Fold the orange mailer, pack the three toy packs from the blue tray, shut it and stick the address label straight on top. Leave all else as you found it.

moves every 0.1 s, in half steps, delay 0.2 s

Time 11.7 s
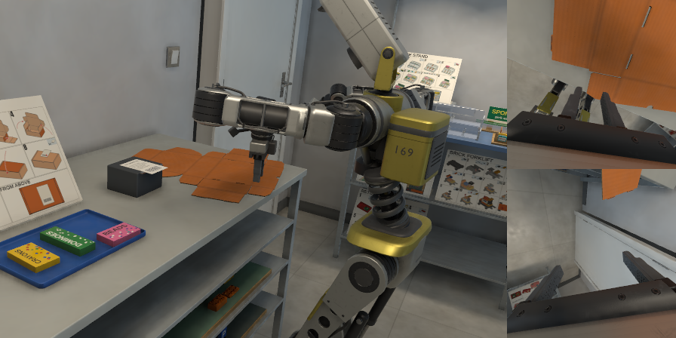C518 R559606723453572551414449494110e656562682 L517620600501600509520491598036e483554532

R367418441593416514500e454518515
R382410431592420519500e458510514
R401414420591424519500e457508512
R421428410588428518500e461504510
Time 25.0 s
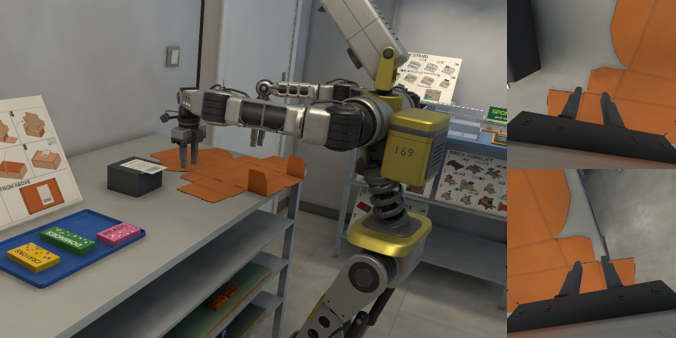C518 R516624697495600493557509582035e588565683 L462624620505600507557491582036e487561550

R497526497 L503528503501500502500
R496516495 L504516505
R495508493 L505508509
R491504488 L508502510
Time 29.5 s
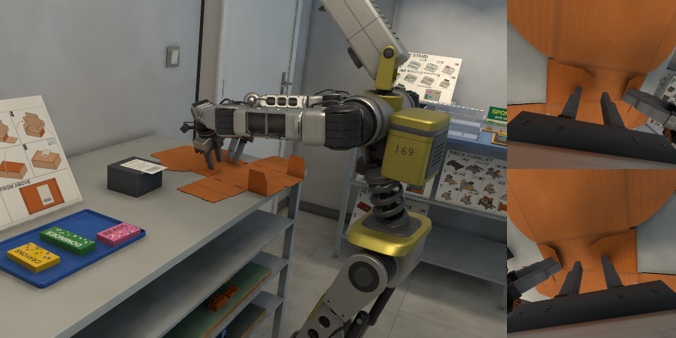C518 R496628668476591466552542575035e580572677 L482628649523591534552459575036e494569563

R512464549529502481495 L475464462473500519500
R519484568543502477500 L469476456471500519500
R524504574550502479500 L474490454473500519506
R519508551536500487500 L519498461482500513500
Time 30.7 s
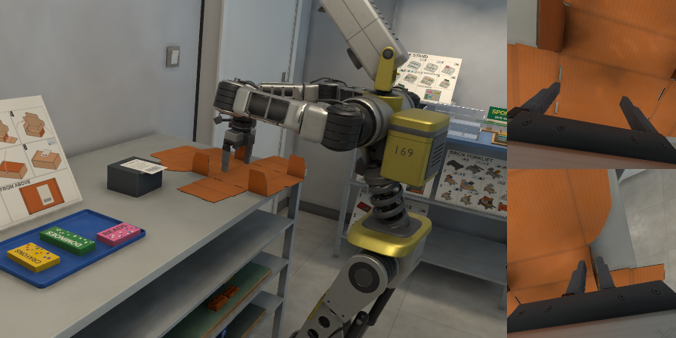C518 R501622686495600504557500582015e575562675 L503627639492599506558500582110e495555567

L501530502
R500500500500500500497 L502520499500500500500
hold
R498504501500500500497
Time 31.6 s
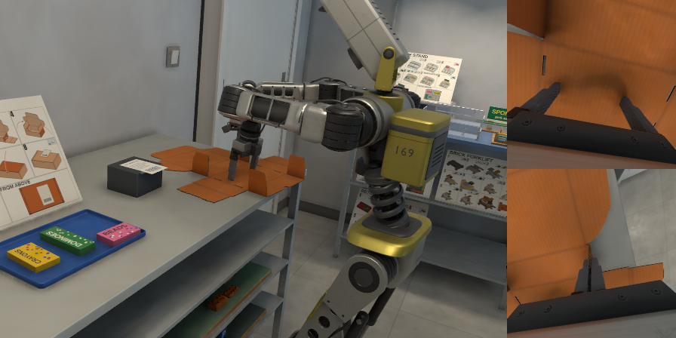C518 R501622686495600504557499582002e575562675 L505632639491599506557500582110e496558568

R505496496499500503500
R512490491502500506500
R518484487503500507500
R525482480503500507504
R529480476504498509500e547482529
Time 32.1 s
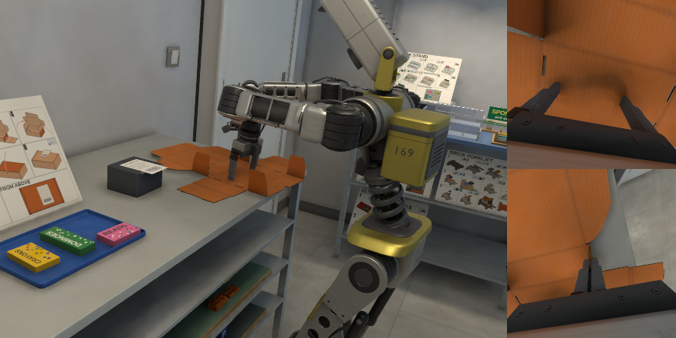C518 R502621686492600506557499582003e578561678 L505632639491599506557500582110e496558568

R535484474500492513500e559484531
R541488474496484517500 L497520499
R544496475494476519504
R545504477496470517500
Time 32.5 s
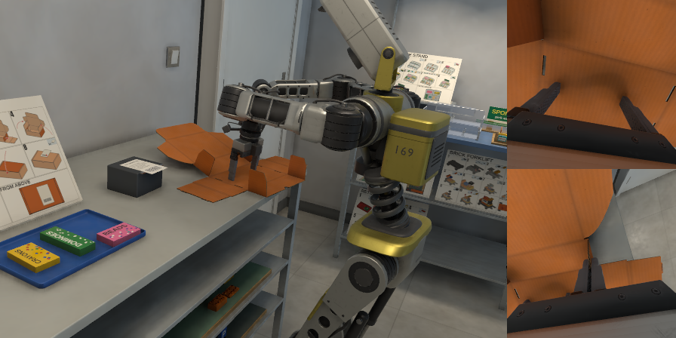C518 R509618682481598511556502583003e593558686 L505632639492599506559500581110e496558568

R545514479500466513504
R542522480505466509500
R538528481511474502504
R532530484515482499500
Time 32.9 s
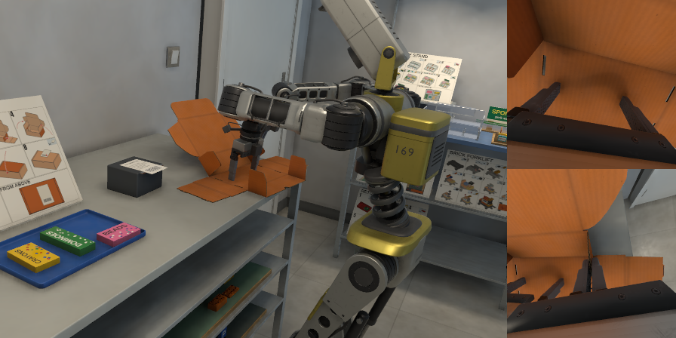C518 R518618679464593506538509592005e609560690 L505632639492599506559500581110e496558568

R525530486514488497500
R518532491511494494504
R513538495501496480500
R509546501492498467500
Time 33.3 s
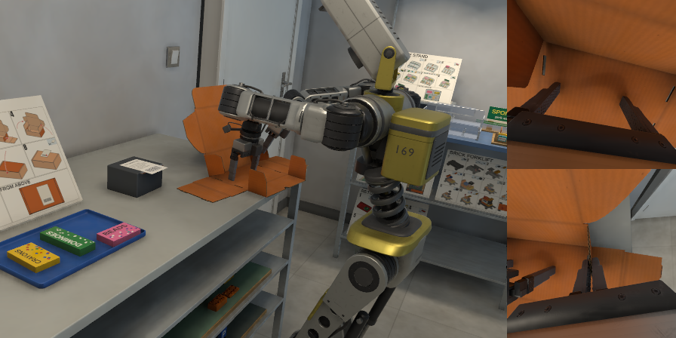C518 R522620676459591510529502596006e613561691 L505632639491599506559500581110e496558568

R503554503491498465500
R500560504494498468500
R498554501499498479504
R496544501
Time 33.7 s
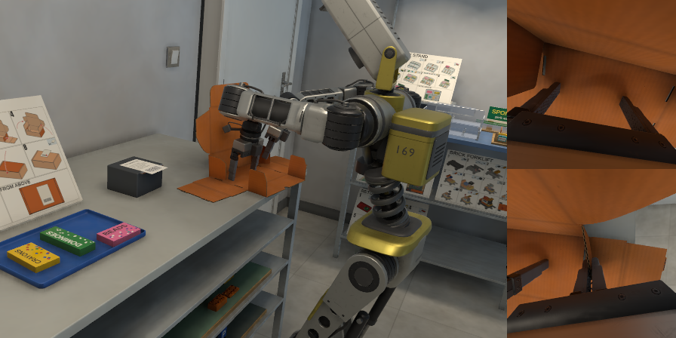C518 R525628675477597506528501596003e605563689 L505632639491599506558500582110e496558568

R496536501
hold
hold
hold
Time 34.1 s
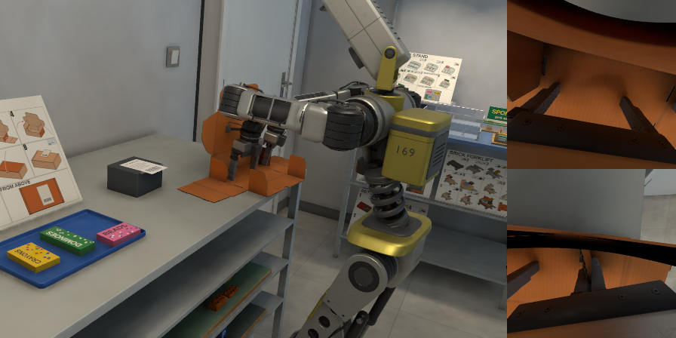C518 R525632675482598506528499596003e603564689 L505632639490599506557500582110e496558568

hold
hold
L507498497500500500500
L521478492501502504500
L548472486506502511500
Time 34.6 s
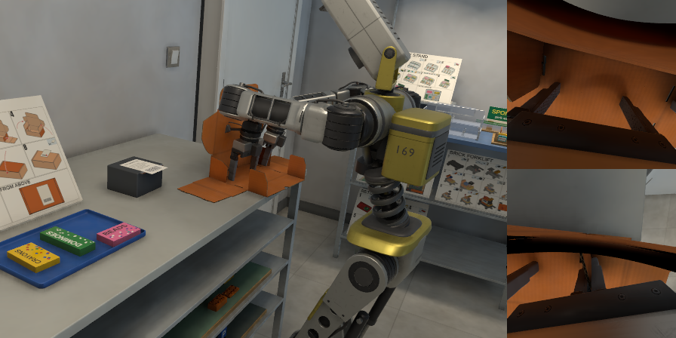C518 R525632675482598506528499596003e603564689 L506632639490599506557500582110e496557568

L573480477511500517500
L586492472513500518500
L588498471513500518500
L588500473514500520500
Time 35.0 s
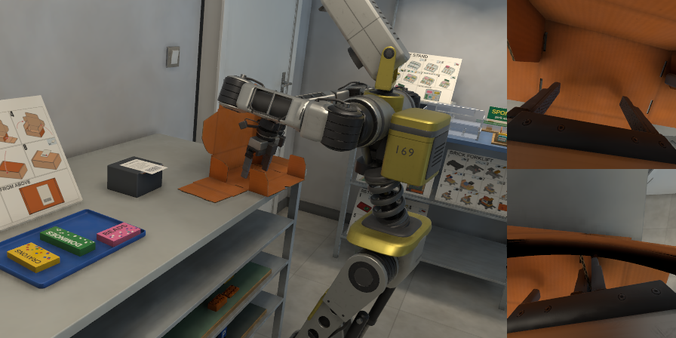C518 R525632675482598506527499596003e603564689 L520627634479597514558501582110e497551568

L588500471514500520500
L587502469513500518500
L580510470512500515500
L559532476505500509500
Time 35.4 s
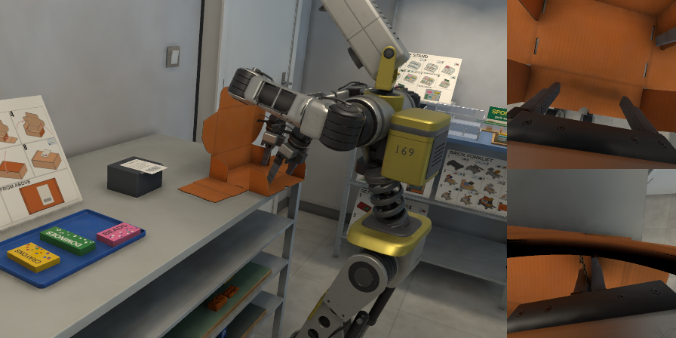C518 R525632675482598506527499596003e603564689 L537627628467591523558501581110e502548574

L533554485501498504500
L504554499
L486542509
L483522513
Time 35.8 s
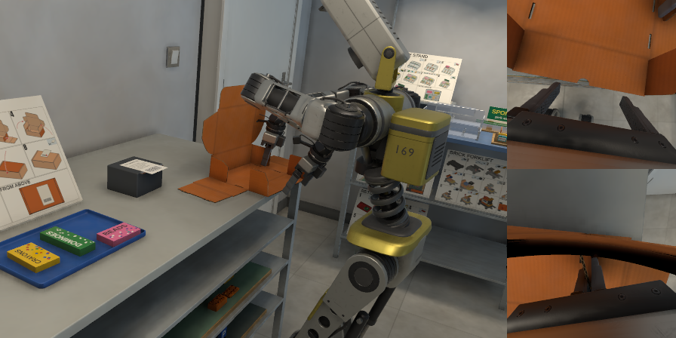C518 R525632675482598506527500596003e603564689 L548636624461588527557501582110e511553584

L486502509
L491484505
L493474505
L492466507
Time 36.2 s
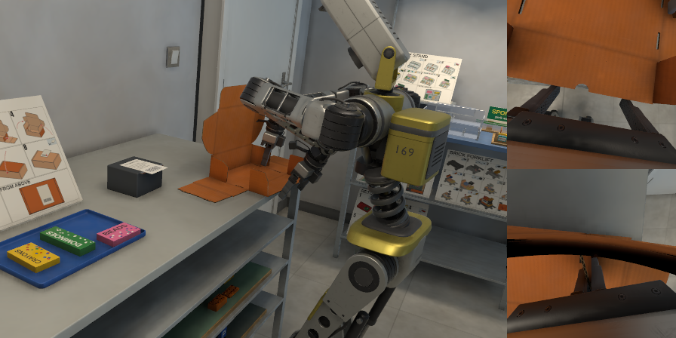C518 R525632675482598506527500596003e603564689 L545637626461588527557501582110e510553583

L487460511
L482456515499502498500
R503522501 L475454520496502495500
L467458527495500491500
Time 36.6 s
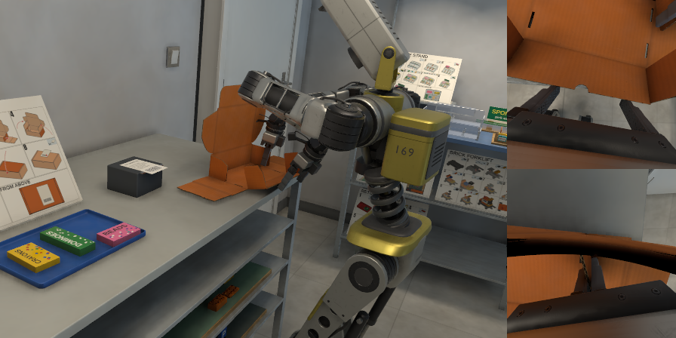C518 R524632675482598505528500596003e603564689 L544630626462588526557501582110e509550582

L461464532494500489500
R504522500501498502500 L457474533494500489500
R504522500500498506500 L459484533492500490500
R504522500504498518500 L463492527492500490500
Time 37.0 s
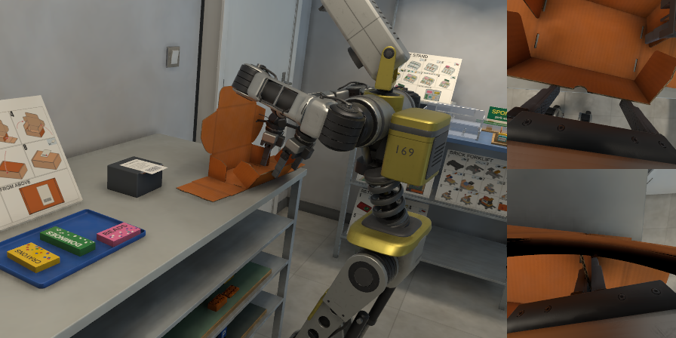C518 R524632675482598506528500596003e603564689 L537621632469593522557500582110e503545575

R504520500509498529500 L470496522495500491500
R506520500511498534500 L480496516
R508520499511498534500 L490500508
R508522499509498529500
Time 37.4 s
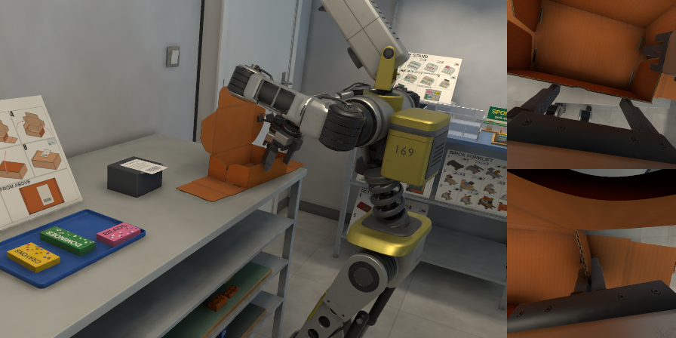C518 R524632676466593511528500596003e610565690 L532620636475595518558500582110e501546573

R510522498507496523500
R510522498504496516500
R509524496505496509500
R509524496
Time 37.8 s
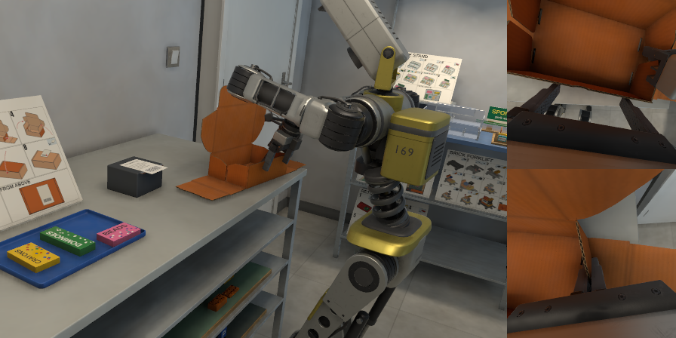C518 R524631676452587513529501596003e617567691 L532620636475595518558500581110e501546573

hold
R509524496506496504490 L493500498501498502479
R506524500 L491500471
R503524501 L488500438502498499471
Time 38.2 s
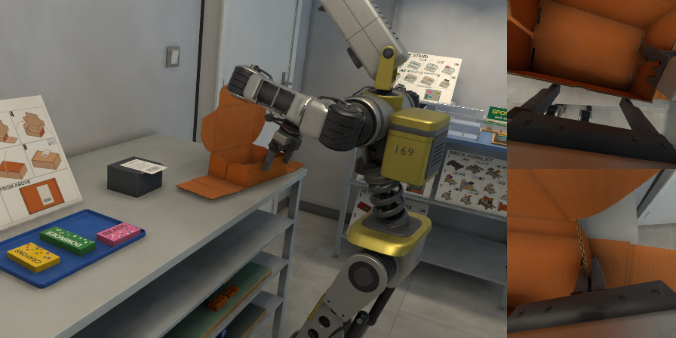C518 R524631676451586513528501596003e617567691 L532620636475595518558500581108e501546573

L473502412506500493500
L454500400513500489480
L440500397518500485500
L437500400521502481480
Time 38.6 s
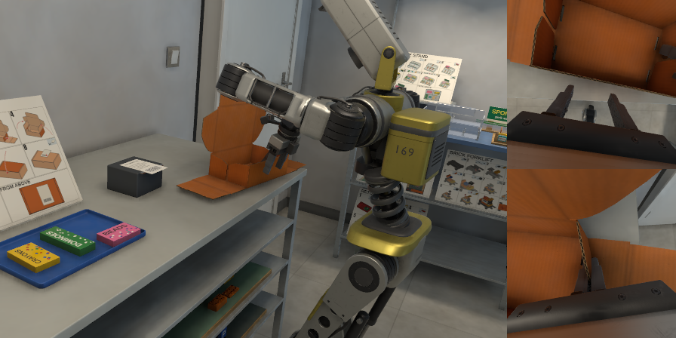C518 R524631675451586513528502596002e617567691 L526620618478595523558493581043e491544556

L436502404520502480500e472516306
R501522504 L433502408521500481486
R503518503 L425502419521498481500
R503512503506500504500 L412506431519494478500
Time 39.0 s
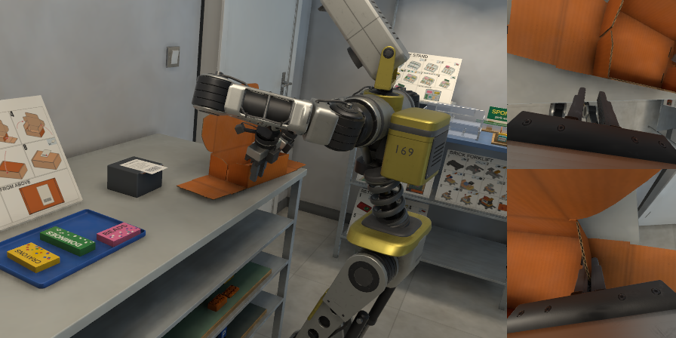C518 R524631675451586512527502596002e617567691 L514619599491593537557475578010e484546525

R503510503505500507500 L395508458517486477500
R501510504501500508500 L382510487514480475492
R502514506495500510500 L377514502512478476500
R502516506490500512500 L375516504512480476500
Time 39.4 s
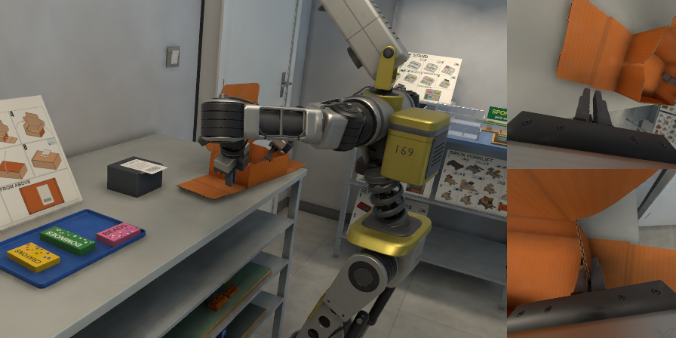C518 R524631675450586512527503596002e618567691 L490621587504586551542453577000e492554490

R504514505490500514500 L391524505512482476500
R504514505494500513500 L408534507509484479500
R503514503497500510500 L445538506506490487500
L479536508
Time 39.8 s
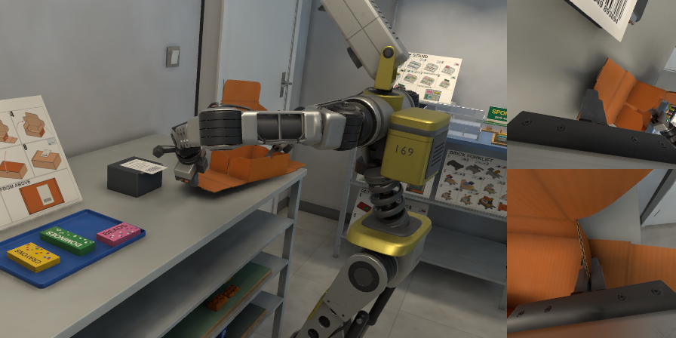C518 R524631676446584506527511596003e621567691 L469625588510581558524441577000e491557492

L506524517500498500500e492502518
L519510527
R503514503505500502500 L518494525
R503514503510500498500e496496501 L509484514501500502500
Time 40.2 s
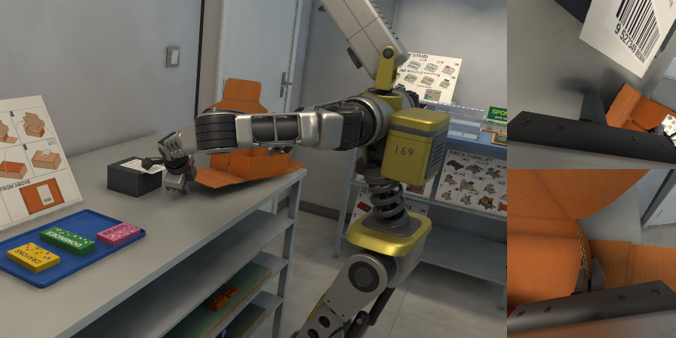C518 R524631676444583505527513595002e622568691 L466631591511579560519439577000e488561498

R503512503515500494500 L509466514503510514500
R503512503520500490500 L515448522507518525500
R503516503516500492500 L522436535509520529500
R505522502 L526434541507516525510
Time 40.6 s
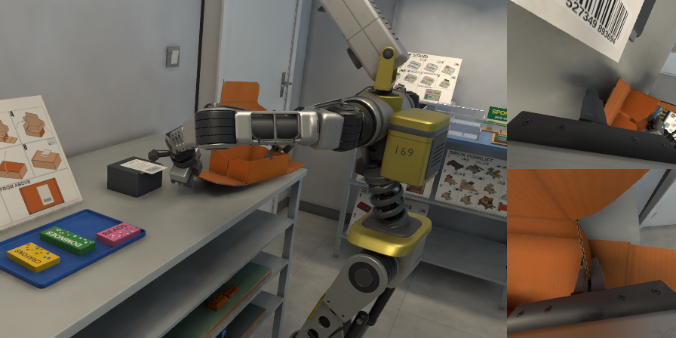C518 R523631676448585511527504596002e618566691 L468624595508578562530439574000e488558497

L534438551505512519507e494464519
L539446558504508518516
L540462560506502515500
L540480555506496511527
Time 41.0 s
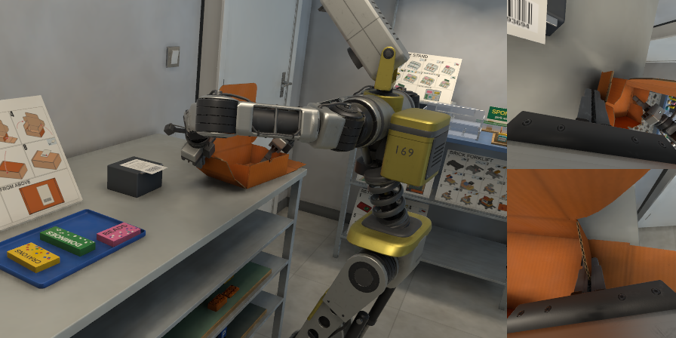C518 R523631676449585513527502596002e618566691 L474612604502576564545442568005e488553499

L537494552504496505500
L533502547503498503500
L522506530
hold
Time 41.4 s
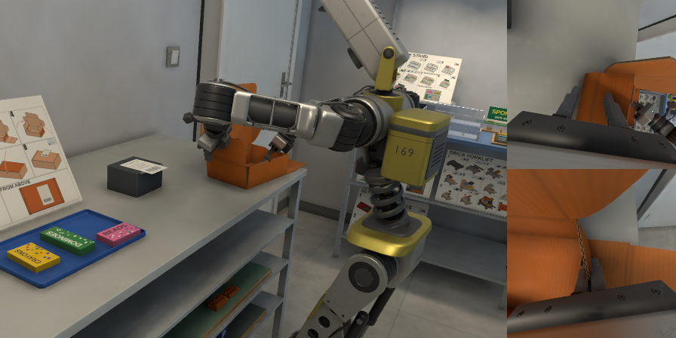C518 R523631676450585513528501596002e617566691 L483608616495574567549443566045e485548510

hold
hold
L499502503
L501502504500500500518
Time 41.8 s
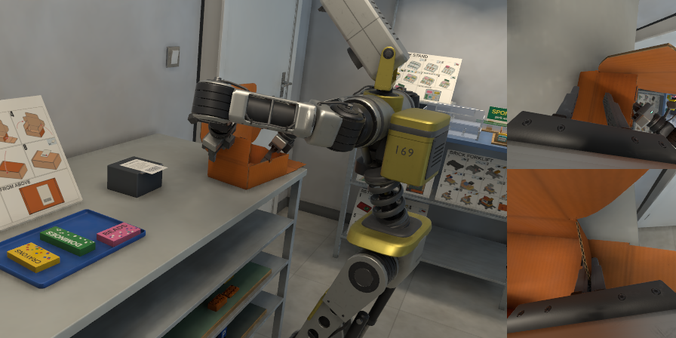C518 R523631676450585513528501596002e617566691 L484608617495573568549443566045e485548511

L512506521501498502500
L526510541502496506503
L527518543500496506500
L521524533496498506493
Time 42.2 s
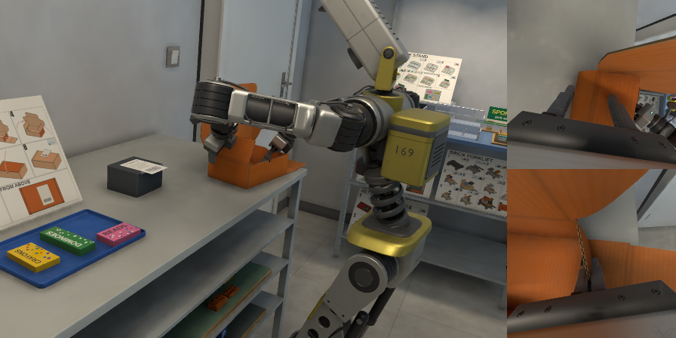C518 R524631676449585513528502596002e618566691 L487609621492573568549443566058e484548516

L515524522491500505500e497500544
L510526515488500507494e499494543
L505526509483502511500
L501530504480502514491
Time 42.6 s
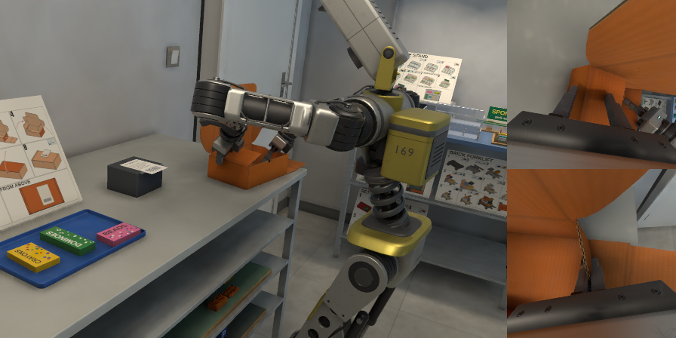C518 R524631676450585514528500596002e617566691 L490614626488576564551449570045e483549524

R503520501 L498528501477500517500
R500514500 L500530500473500519490
R500510500 L497530499472500517500
R499506498501498502500 L500532500472500517500
